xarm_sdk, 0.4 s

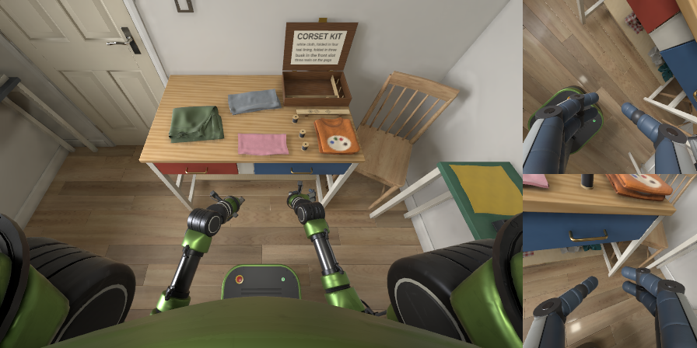R 483 -198 806, 62 -41 -67, -26 -91 32, 32, tips 0 -25 146, 12 24 146, -12 25 147. L 379 113 865, 28 -1 -96, 67 -72 20, 32, tips 0 25 145, 12 -24 146, -12 -24 146. Base. Head 0 60. Camera 98 0 1647, 50 0 -87, 0 -100 0
right.set_servo_cartesian([482.7, -198.1, 805.6, 154.3, -42.1, 2.1])
right.set_gripper_position(219)
right.move_thumb(0.0, -25.1, 145.5)
right.move_index(11.5, 24.4, 146.4)
right.move_middle(-11.5, 24.6, 146.6)
left.set_servo_cartesian([378.7, 113.2, 865.1, 168.5, -11.2, 45.0])
left.set_gripper_position(213)
left.move_thumb(0.0, 24.9, 145.3)
left.move_index(11.5, -23.8, 146.4)
left.move_middle(-11.5, -23.7, 146.5)
base.move(0.0, 0.0, 0.0)
head.move(-0.1, 60.0)

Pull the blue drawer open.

right.set_servo_cartesian([515.8, -216.3, 792.8, 133.5, -40.8, 27.7])
right.move_thumb(0.0, -25.6, 144.9)
right.move_index(11.5, 24.8, 146.6)
right.move_middle(-11.5, 24.3, 146.5)
left.move_thumb(0.0, 24.8, 145.3)
left.move_index(11.5, -24.3, 146.0)
left.move_middle(-11.5, -23.6, 146.5)
base.move(0.1, 0.0, 0.0)
head.move(0.0, 60.0)
